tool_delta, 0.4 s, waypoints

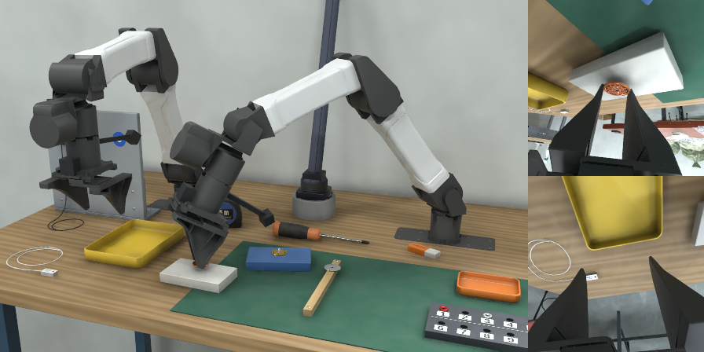R -302 361 1050, 0 100 0, 94 0 -35, 75. L -117 438 978, -48 86 -15, 33 2 -94, 29. Camera 1277, 0 28 96, 100 1 0

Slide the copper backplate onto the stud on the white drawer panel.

R500500500 L501500502500501500496
